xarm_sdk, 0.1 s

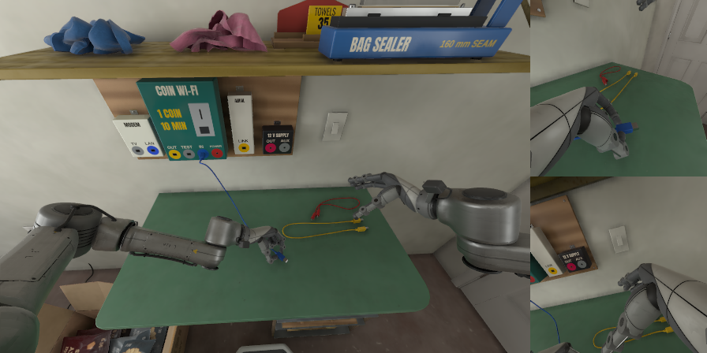R 470 -272 283, 25 70 -67, 94 -33 0, 104, tips 9 -10 133, 25 112 135, 7 113 135, -11 113 131. L 433 -69 32, -43 -47 -77, -74 67 0, 4, tips 17 -36 122, 20 -63 124, 7 -49 67, -11 -47 60. Base. Head -3 42. Camera 138 -6 671, 74 -4 -67, -5 -100 0
right.set_servo_cartesian([470.3, -272.4, 283.5, -180.0, -48.1, 70.6])
right.set_gripper_position(850)
right.move_thumb(8.8, -10.0, 133.1)
right.move_index(24.9, 112.3, 134.9)
right.move_middle(6.5, 112.7, 135.3)
right.move_ring(-11.4, 113.1, 131.3)
left.set_servo_cartesian([433.5, -69.4, 32.3, -179.8, -39.4, -132.4])
left.set_gripper_position(30)
left.move_thumb(17.3, -35.9, 122.1)
left.move_index(20.1, -62.6, 123.8)
left.move_middle(6.9, -49.1, 67.3)
left.move_ring(-10.7, -47.1, 59.9)
base.move(0.0, 0.0, 0.0)
head.move(-3.1, 42.0)

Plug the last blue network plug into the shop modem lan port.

right.set_servo_cartesian([470.4, -272.7, 283.2, -180.0, -48.1, 70.6])
right.move_ring(-11.4, 113.0, 131.4)
left.set_servo_cartesian([436.0, -62.2, 36.4, -177.1, -38.9, -130.6])
left.set_gripper_position(0)
left.move_thumb(18.3, -46.2, 118.9)
left.move_index(21.1, -53.1, 119.4)
left.move_middle(7.0, -48.3, 67.5)
left.move_ring(-10.7, -47.2, 60.0)
base.move(0.1, 0.0, 0.0)
